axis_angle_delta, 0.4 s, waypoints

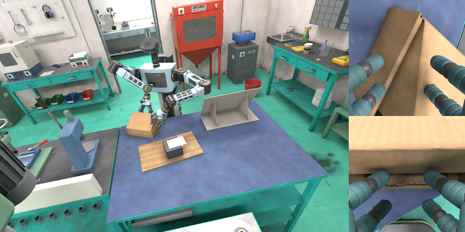R 407 -11 86, 57 -1 -82, -1 -100 0, 35, tips 19 -26 131, 19 26 131, -19 26 131, -19 -26 131. L 503 125 100, 24 -59 -77, 44 -65 63, 48, tips 18 32 131, 19 -32 131, -19 -33 131, -19 28 130. Base. Camera 1461 706 936, -74 -32 -58, -31 94 -13

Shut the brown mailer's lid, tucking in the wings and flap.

right position: -0.3 0.0 -0.9; rotation: -0.34 0.09 -0.94 0.2; gripper: 3.6; thumb: 0.0 0.0 0.0; index: 0.0 0.0 0.0; middle: 0.0 0.0 0.0; ring: 0.0 0.0 0.0
left position: -0.5 0.0 -1.5; rotation: 0.01 -1.00 -0.04 10.7; thumb: 0.0 0.0 0.0; index: 0.0 0.0 0.0; middle: 0.0 0.0 0.0; ring: 0.0 0.6 0.2
base: 0.0 0.0 0.0
